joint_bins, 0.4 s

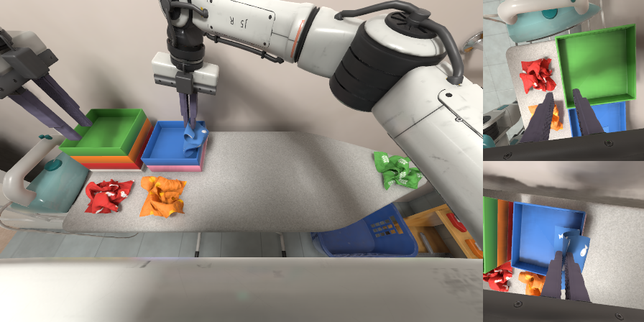R joints 97 -10 -88 53 -79 84 -117, 499 149 1025, 0 22 -98, 0 -98 -22, 6. L joints 113 69 -94 102 -79 105 -56, 419 379 1081, 0 1 -100, 100 0 0, 35. Torso joints 384. Base. Head 0 55. Camera 142 0 1342, 57 0 -82, 0 -100 0

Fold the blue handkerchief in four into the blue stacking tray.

117 122 127 122 125 112 126 13 128 128 128 128 128 128 128 69 128 128 128 128 128 128
